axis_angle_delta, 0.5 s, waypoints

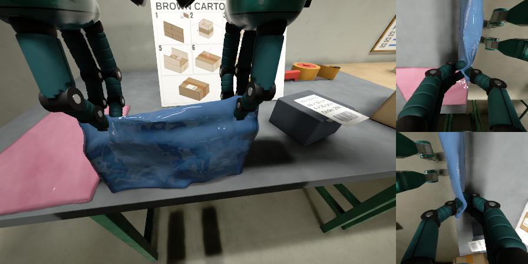R 352 -87 138, -4 0 -100, 100 0 -4, 0, tips 0 -7 145, 12 4 146, -12 5 146. L 353 88 140, -4 1 -100, -100 -1 4, 0, tips 0 12 145, 12 -1 146, -12 -1 146. Base. Head -7 40. Camera 192 -10 235, 76 -9 -65, -12 -99 0

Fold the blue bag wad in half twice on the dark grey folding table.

right position: 5.3 0.0 -4.6; rotation: -0.01 1.00 -0.01 3.4; thumb: 0.0 2.5 -1.5; index: 0.0 -1.9 -1.0; middle: 0.0 -2.0 -1.0
left position: 5.2 0.1 -4.8; rotation: 0.04 0.99 -0.10 3.2; thumb: 0.0 -2.4 -1.3; index: 0.0 1.8 -1.0; middle: 0.0 2.0 -1.1
head: 0.1 -0.1
